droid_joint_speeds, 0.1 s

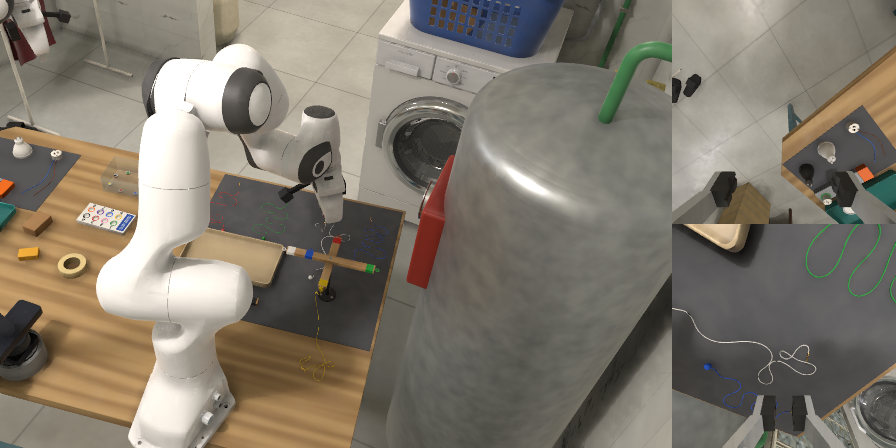R joints 16 25 -24 130 8 28 43, 586 -457 81, -2 -11 -99, 83 56 -8, 13. L joints -64 67 85 97 -68 79 -189, 722 419 227, 6 -2 -100, -62 -79 -2, 80. Camera -525 -775 1218, 68 17 -72, 32 -95 7

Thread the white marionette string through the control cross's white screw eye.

[0.44, 0.36, -0.35, -0.08, 0.28, -0.07, 1.53, 0.84, 0.00, 0.00, 0.00, 0.00, 0.00, 0.00, 0.00, 0.00]
